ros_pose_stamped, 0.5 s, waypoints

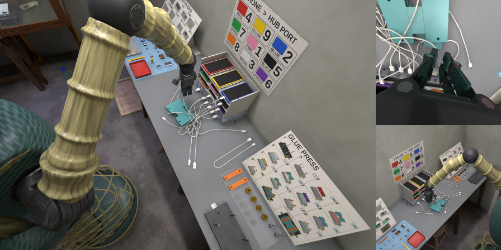R 779 -162 107, 7 -6 -100, 56 83 -1, 15. Base. Camera 191 -501 943, 44 21 -87, 59 -80 10
pose: {position: {x: 0.7794, y: -0.1618, z: 0.1067}, orientation: {x: 0.295, y: 0.955, z: -0.018, w: 0.040}}
gripper: {position: 0.0150}
base: {forward: 0.0000, left: 0.0000, turn_left: 0.000}

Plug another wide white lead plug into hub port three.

pose: {position: {x: 0.8366, y: -0.1835, z: 0.0354}, orientation: {x: 0.239, y: 0.970, z: -0.014, w: 0.045}}
gripper: {position: 0.0000}
base: {forward: 0.0001, left: 0.0000, turn_left: 0.000}
